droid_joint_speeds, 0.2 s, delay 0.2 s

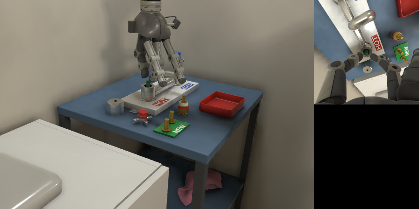R joints 13 44 29 94 -42 58 -151, 643 81 102, -1 0 -100, -95 31 1, 20, tips 0 -23 176, 30 125 157, 0 20 178, -30 125 157. Torso joints 788. Base. Camera 51 741 369, 59 -71 -38, -75 -66 4

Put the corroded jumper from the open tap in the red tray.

[0.00, 0.01, -0.01, 0.02, 0.00, -0.04, 0.02, 0.87, 0.000, 0.000, 0.000, 0.000, 0.000, 0.000, 0.000, 0.000, 0.000, 0.000, 0.000, 0.000, 0.000, 0.000, 0.000, 0.00]
